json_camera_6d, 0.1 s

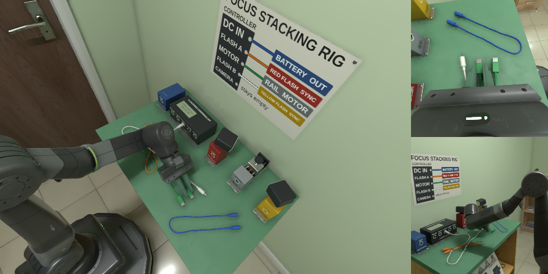R -64 187 696, 36 87 32, -77 48 -43, 14. Base. Camera 701, 10 -56 -82
{"arm": {"position": [-0.064, 0.187, 0.696], "rotation": [0.525, 0.091, -0.846, -0.769, 0.476, -0.426], "gripper": 0.014}, "base": [0.000, 0.000, 0.000]}

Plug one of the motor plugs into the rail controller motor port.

{"arm": {"position": [-0.063, 0.179, 0.688], "rotation": [0.535, 0.085, -0.841, -0.758, 0.488, -0.433], "gripper": 0.000}, "base": [0.000, 0.000, 0.000]}
